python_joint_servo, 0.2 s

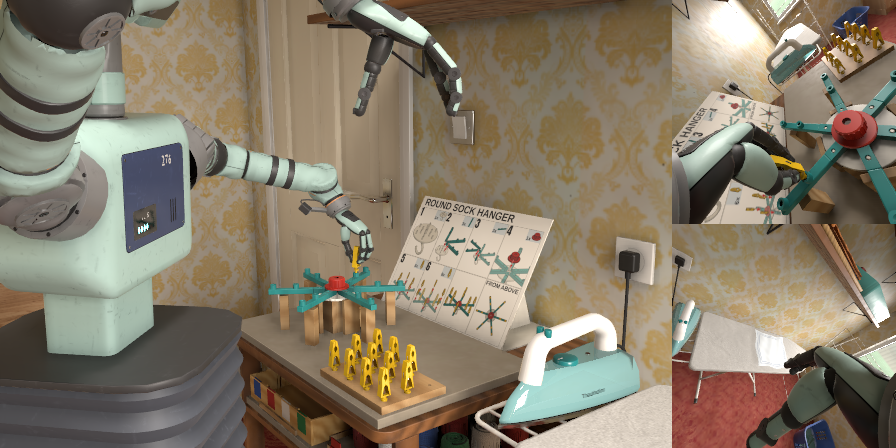R joints 121 69 -77 107 -119 103 -147, 453 -146 538, 0 0 -100, 100 0 0, 81, tips 13 -10 103, 18 89 104, 3 90 105. L joints -38 76 24 77 140 -63 -50, 250 648 156, 0 0 -100, -93 36 0, 7, tips 13 -30 104, 17 -49 105, 4 -49 105. Torso joints 333. Base. Camera 534 -905 567, -20 96 -20, 98 20 -3
right.servo_j([2.106, 1.203, -1.350, 1.859, -2.080, 1.800, -2.568])
right.gripper.move(0.081)
right.move_thumb(0.013, -0.010, 0.103)
right.move_index(0.018, 0.089, 0.104)
right.move_middle(0.003, 0.090, 0.105)
left.servo_j([-0.672, 1.335, 0.420, 1.350, 2.435, -1.108, -0.881])
left.gripper.move(0.007)
left.move_thumb(0.013, -0.030, 0.104)
left.move_index(0.017, -0.049, 0.105)
left.move_middle(0.004, -0.049, 0.105)
torso.move(0.333)
base.move(0.000, 0.000, 0.000)

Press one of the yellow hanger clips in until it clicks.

right.servo_j([2.106, 1.202, -1.350, 1.859, -2.080, 1.800, -2.568])
left.servo_j([-0.640, 1.318, 0.388, 1.336, 2.419, -1.100, -0.895])
left.gripper.move(0.000)
left.move_thumb(0.015, -0.046, 0.098)
left.move_index(0.017, -0.039, 0.101)
left.move_middle(0.004, -0.043, 0.102)
